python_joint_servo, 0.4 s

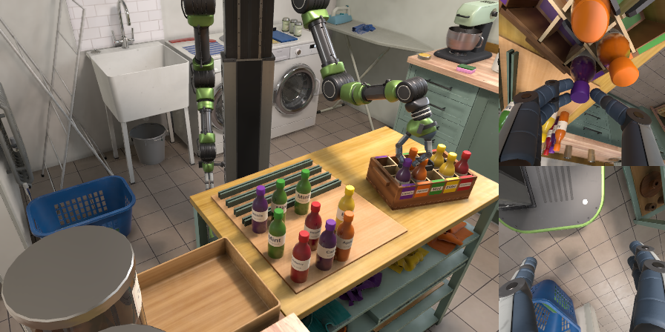R joints 3 -24 63 -2 -74 -1, 99 -224 573, 9 0 -100, 100 -1 9, 126, tips 0 -75 146, 12 74 147, -12 74 147. L joints 22 31 83 -4 -74 -147, 687 427 1039, 20 -24 -95, 66 75 -5, 24, tips 0 20 144, 12 -20 146, -12 -21 147. Torso joints 706. Base. Camera 1658 -284 1731, -82 14 -56, 16 99 1
right.servo_j([0.052, -0.422, 1.106, -0.028, -1.288, -0.026])
right.gripper.move(0.126)
right.move_thumb(0.000, -0.075, 0.146)
right.move_index(0.012, 0.074, 0.147)
right.move_middle(-0.012, 0.074, 0.147)
left.servo_j([0.382, 0.545, 1.454, -0.065, -1.292, -2.559])
left.gripper.move(0.024)
left.move_thumb(0.000, 0.020, 0.144)
left.move_index(0.012, -0.020, 0.146)
left.move_middle(-0.012, -0.021, 0.147)
torso.move(0.706)
base.move(0.000, 0.000, 0.000)

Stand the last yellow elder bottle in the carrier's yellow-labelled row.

right.servo_j([0.052, -0.423, 1.108, -0.027, -1.289, -0.026])
left.servo_j([0.382, 0.545, 1.453, -0.065, -1.294, -2.559])
left.gripper.move(0.032)
left.move_thumb(0.000, 0.025, 0.145)
left.move_index(0.012, -0.024, 0.146)
left.move_middle(-0.012, -0.024, 0.147)
